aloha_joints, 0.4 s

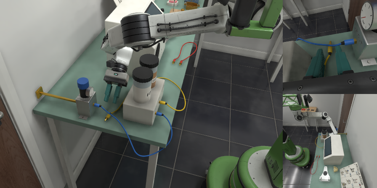R joints -15 84 128 80 -64 -99 26, 802 15 924, 13 79 -60, 99 -16 0, 28. Torso joints 542. Base. Camera 622 758 1644, 5 -74 -67, -99 -11 4
[-0.269, 1.474, 2.226, 1.390, -1.125, -1.726, 0.458, 0.29, 0.542, 0.000, 0.000, 0.000]

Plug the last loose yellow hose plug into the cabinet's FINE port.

[-0.275, 1.407, 2.264, 1.318, -1.078, -1.667, 0.469, 0.25, 0.548, 0.000, 0.000, 0.000]
